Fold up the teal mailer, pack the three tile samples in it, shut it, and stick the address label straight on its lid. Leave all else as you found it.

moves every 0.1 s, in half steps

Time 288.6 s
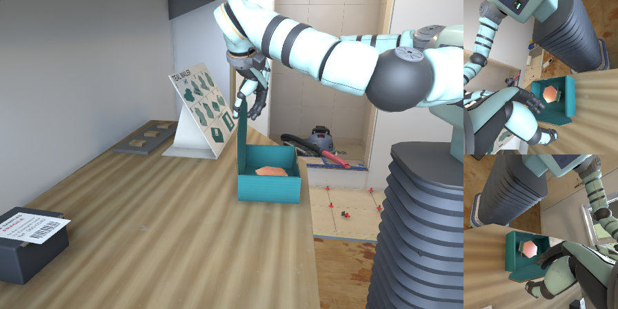C520 R515546508468595504550520416035t513516604i518563605m503565605e580520551 L505546430468595504432479430040t513487605i518434605m504435605e560520375

R488512483508480503500 L494510518494520505500
R489520481506486502500 L494520521495514504500
R491528483503492502500 L495528519498508503500
R494532485 L497532518499504502500
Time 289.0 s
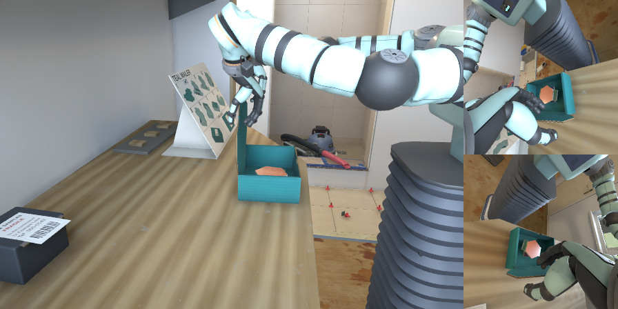C520 R512552505466594504557524422039t513513604i518566605m503565605e577522544 L503552435466594504426476437040t513487605i518434605m504435605e558521382

R499534489 L500534510
R501534496 L504534505
R504532498 L504532501
R504530498 L504530498
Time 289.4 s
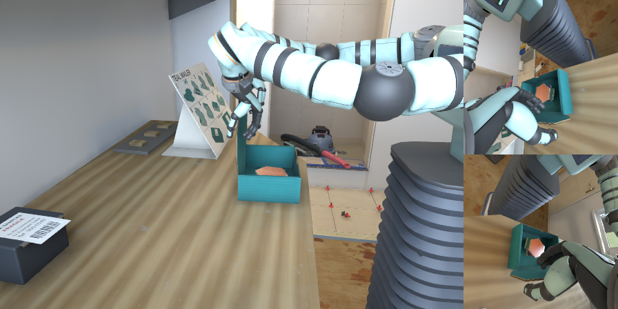C520 R511560504466594504557524422039t513513604i518566605m503565605e577527543 L503560436466594504426476438040t513487605i518434605m504435605e558525383

R503518500 L503518500
hold
hold
hold
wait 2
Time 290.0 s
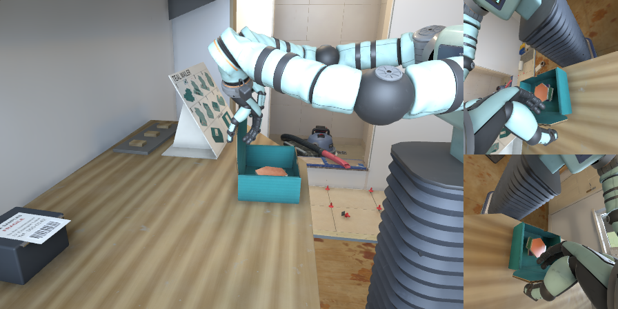C520 R511562504466594504557524422039t513513604i518566605m503565605e577528543 L503562436466594504426475438040t513487605i518434605m504435605e558527383

L506496499
hold
L503496500
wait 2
R504496501t500503500i500498500m500497500 L504496501t500496500i500503500m500503500
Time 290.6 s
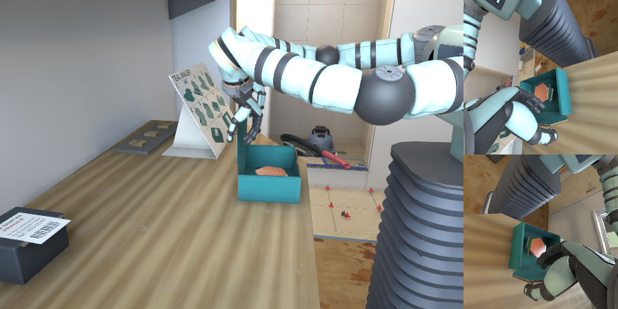C520 R511562504466594504557524422039t513513604i518566605m503565605e577528543 L503562436466594504426476438040t513487605i518434605m504435605e558527383

R507496500t500505500i500495500m500495500 L506496502t500494500i500505500m500505500
R510498500 L509498502
R510498497t500504500i500496500m500495500 L510498500t500495500i500505500m500505500
R509496495t500499500i500496500m500495500 L510496500t500495500i500505500m500505500
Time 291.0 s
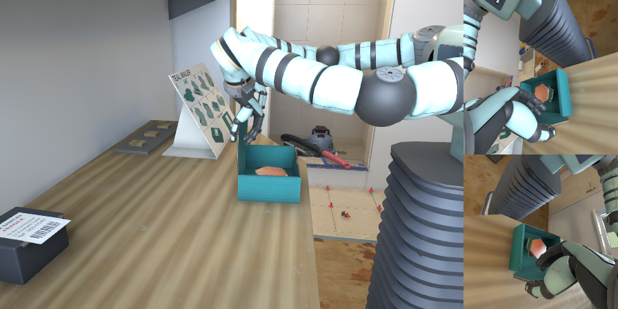C520 R512562504466594504557524422030t513517604i517561605m503560605e578529544 L504562436466594504426475438029t513481605i518440605m504440605e559527382

R509496495i500496500m500495500 L510496503t500495500m500505500
R511498496500502500500i500496500m500495500 L510496503t500494500i500505500m500505500
R511498496498504499500i500496500m500495500 L510496503503498500500t500500499i500505500m500505500
R509496495497504500500i500496500m500495500 L512498504503496500500i500505500m499505500
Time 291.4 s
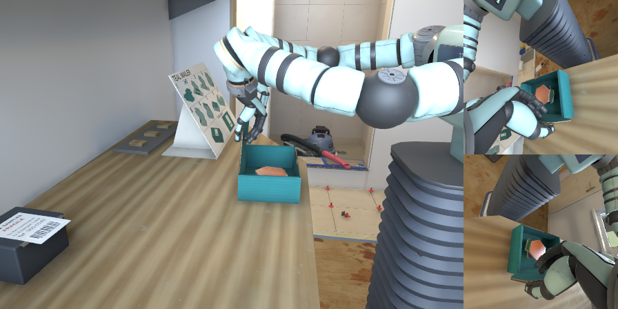C520 R514562502466594504556524421026t513516604i517556605m503554605e578529545 L506562437466594504426476437018t513477605i518446605m504446605e559528381

R508496493499506502500i500496500m500495500 L512498504503494500500i500505500m499505500
R510496490497508500500i500496500m500495500 L514496505503492500500t500501500i500505500m500505500
R513496490496512499500i500496500m500495500 L512496507506488499500i500505500m500500499
R510498490494518501500i500496500m500495500 L511496509506482499500i500505500
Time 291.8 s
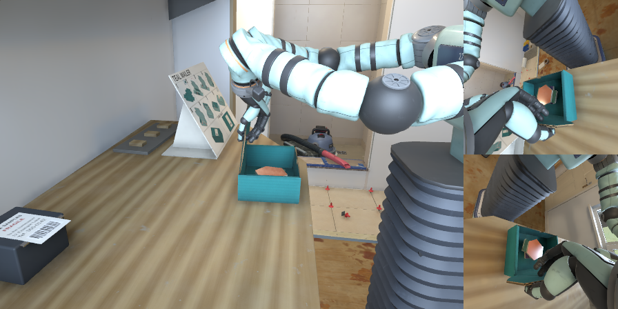C520 R515562501466594505551522417022t513515604i517551605m503548605e579531547 L508562438466594504430478432017t512480604i518451605m503450606e560530379

R509498489490524503500i500496500m500495500 L513498510508476499500i500505500m500499500
R509498489488528503500i500496500m500500499 L513498510511472499500i500506500
R509498489487532500500i500496500m500501499 L511498509513468500500t501489498i499505498m500502499
R509498489487534500500i500495500 L511498509513466500500t502480495i499509495m500505498
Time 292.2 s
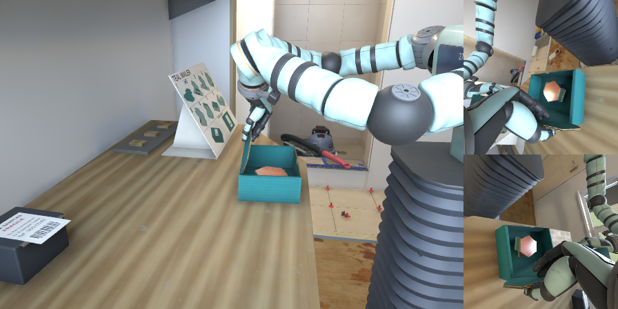C520 R517562498467594504532516406021t512513604i517547605m503547605e583534552 L510562440466594504446484417014t512480604i518458605m504449605e562533374

R507498488488534503500i500495500 L511498509512466497500t503477493i499509494m500507497
R507498488488534503500t501510499i500497498m500498499 L510498510514466498500t503478492i499507495
R507498488488534503500t502522496i499491495m500494498 L510496513513466500500t504478491i499506496m500507496
R504498488488534503500t504532491i499487492m500491496 L509496515513466500500t504477490i500508496m500507497
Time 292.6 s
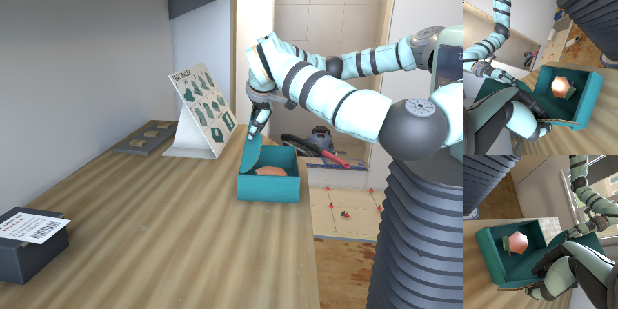C520 R518562496466594505506507400013t511517604i517540603m504545604e587538556 L511562442466594504470493405002t511472603i517463601m503452604e565537368

R503498487486534502500t504531490i499488493m500492496 L507496513514466498500t505476489i500509495
R504496485488532503500t504527490i499490495m501492497 L507498513513468500500t504474489i498511495m500507498
R504496485488530506500t503525490i499490496 L506498512513470503500t504474488i499513493
R501498486490528507500t503525490i499488495 L503498512512472504500t504473488
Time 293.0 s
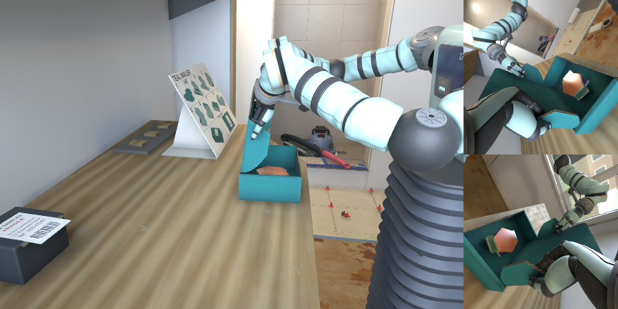C520 R518562494465594504481497402000t512525603i517534601m505538602e590541558 L512562444465594504494502400000t512472603i517464602m503457603e568540365

R500500487490528507500t503527489i498487493m499495498 L502500514512472504500i499513492m501503499
R499502489490526507500m499497499 L500502513512474504500m501502499
R497504490491520508500t504528488i498487492 L499504512511480506500m500501500
R495504494495512506500m501499500 L498504509506488505500i499514492
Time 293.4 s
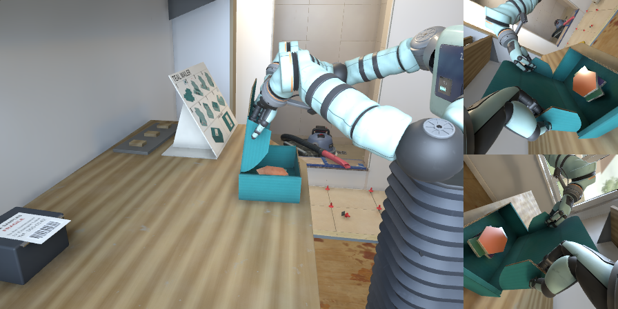C520 R518562492461592505464490407000t510524603i517533602m503536602e592545559 L512562446462592505512510401000t511472603i517464602m504458603e570543363

Lm500504498
R499504494
hold
hold
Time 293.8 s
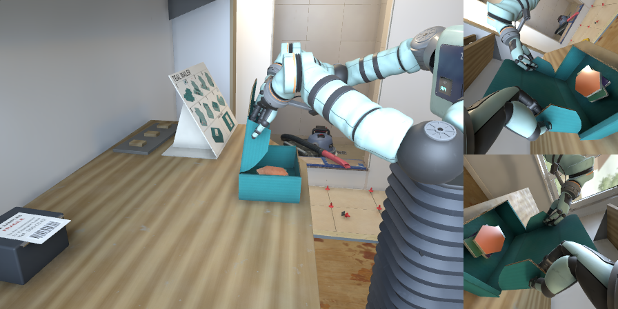C520 R517562492460591505461488409000t511524603i517533602m504536602e592545559 L512562447460591505515512402000t512472603i517463603m504460602e570544363

hold
R516512492504496511500 L516512499499506512500
R533520490507494523500 L532522497499508524500
R539526492506494528500t507528488i498486491 L536526495501506528500m500501499
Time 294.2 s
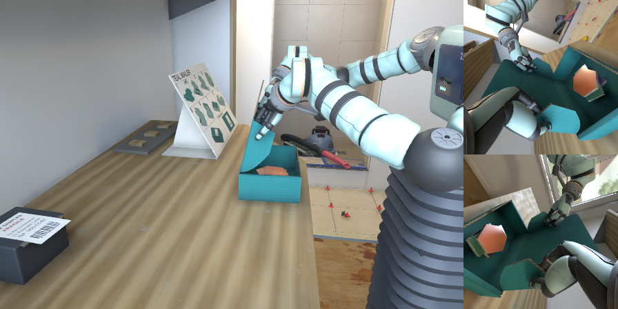C520 R521563491452587507464487408000t511524603i517534602m504536602e596548561 L515563446452587506511513401000t512472603i517463603m504460602e573547360

R536528492505496529500 L534528496502502530500
R530530493505498529500 L531530496504502531500
R529532495505500529500 L528530496505502529500
R528534496505500529500i498485490m499500500 L526532495504500528500t504474488i499516490
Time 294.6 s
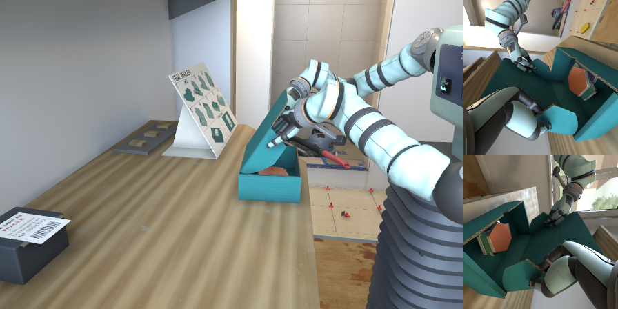C520 R528568491433574509468483407000t511525603i517534602m504536602e607559563 L522568445433574509506518402000t511471603i517463603m504459602e583558355

R527536498504500531500 L524534495502498530500
R523536500504500528500 L521534496504500528500
R519534502503500525500 L518534496503500525500
R513530503503500522500 L515532497503498522500
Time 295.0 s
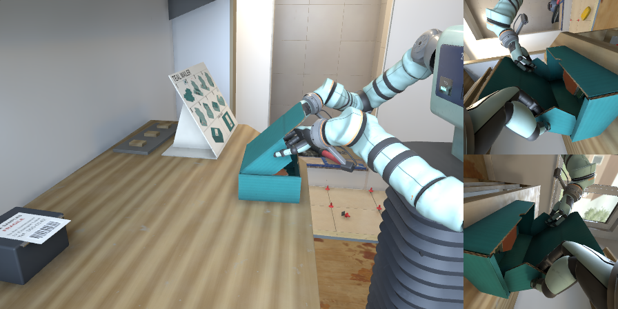C520 R532573491420559510473479406000t508525603i517533602m503537603e620570562 L526573444420559511502521402000t509471603i517463603m504459602e595569354

R510524503502502517500t511527489 L511526499502498517500
R504516501501502508500 L506516499501500508500
Lt508476489
R499504502t512527488i498484489m501498499
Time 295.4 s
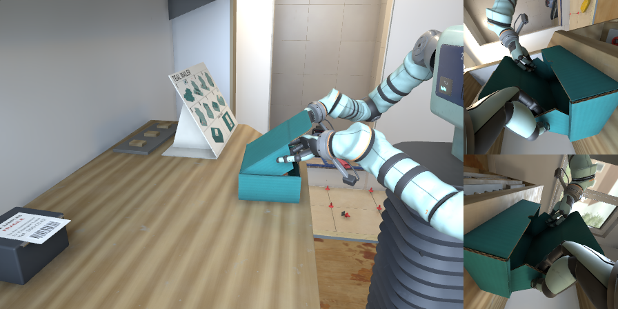C520 R534577491413549511476478406000t508526603i517534602m503538603e625574561 L528577443414550512500523403000t508471603i517463603m504458602e601573354

L499502502498500499500
hold
Rt512527488m500497499 L499502502
hold
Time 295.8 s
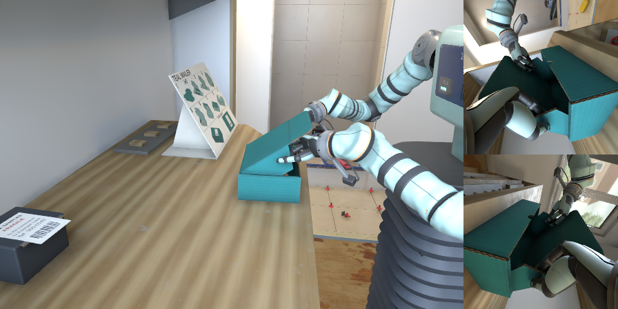C520 R534577491414549511475478406000t509526603i517533602m504538604e625574561 L528577443414550512500523403000t509471603i517463603m504458602e601573354

Rt509519493i499488493m500498499 Lt509475489i499517489
Rt503506499i500497498m500499499
R500502500t500499500i500501500m500501500
Rt500499500m500502500
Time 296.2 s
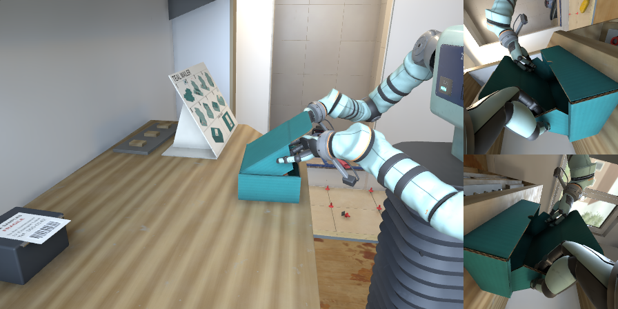C520 R534577491414549511475478406000t508525603i518533602m504538603e625574561 L528577443414550512500523403000t509471603i517463603m504458602e601573354

Rt501499499i499502500m500503500
Rt501499499i500503500m500503500
Rt503495500i500510501m500510501
Rt504490501i501518503m500514501
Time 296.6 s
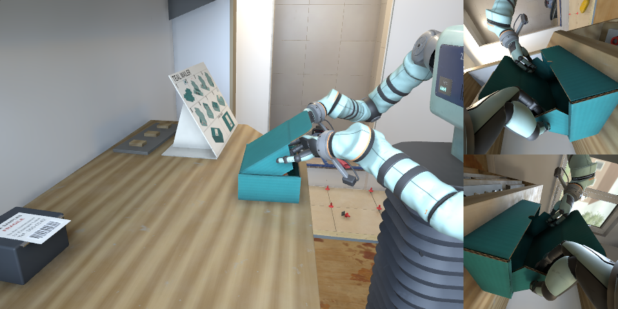C520 R534577491414550511475478406006t508521603i517538602m504543604e625574560 L528577443414550512500523403000t509471603i517463603m504458602e601573354

Rt505485501i501525503m500519501 Lt510475489
Rt503491501i500520502m500521500
Rt501498501i500512501m499517500
Rt500503501i500505500m499514500
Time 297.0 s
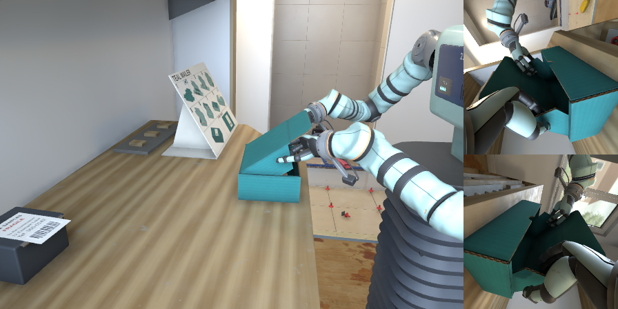C520 R534578491414550511475478406040t513509604i518561605m504563604e625574560 L528577443414550512500523403000t509471603i517463603m504458602e601573354

R503496500t500504500
R508492499i500501500m499505500
R514488498m499502500
R522482497t500501500m499500500 Lt511476489i499518488
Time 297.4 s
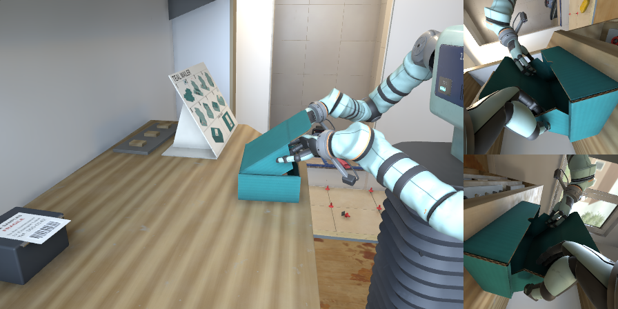C520 R535577491414550511475478406042t513513604i518564605m504571604e626574561 L528577443414550512500523403000t509470603i517463603m504458602e601573354

R530476500m499498501
R531476512m499497501
R530480526m498496501
R530482543497500500500m498496500
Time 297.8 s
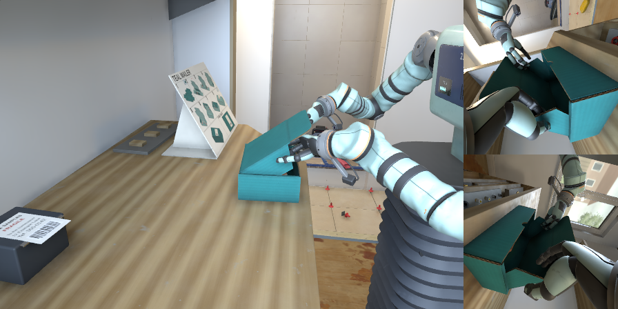C520 R542573494414550511475478406040t513514604i518564605m503569605e630572565 L528577444414550512500523403000t510471603i517463603m504458602e601573354

R529484550494500501500m499496500
R528486539489500501500
R530486523480502503500m500498500
R535484504472502504500
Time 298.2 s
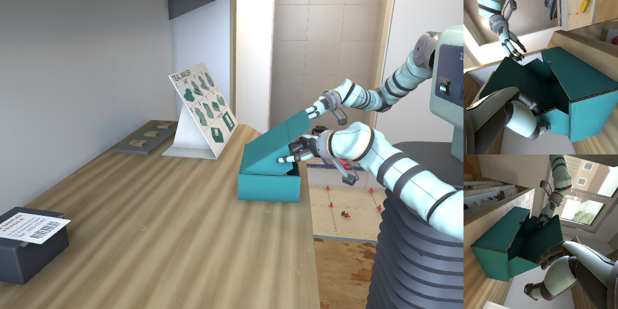C520 R548570502414550507475469408038t513514604i518564605m503565605e641568572 L528577444414550512500523403000t510471603i517463603m504458602e601573354

R536484490468502503500
R537482485466502504500m501500500
R539482482465500506500
R537482481465500506500
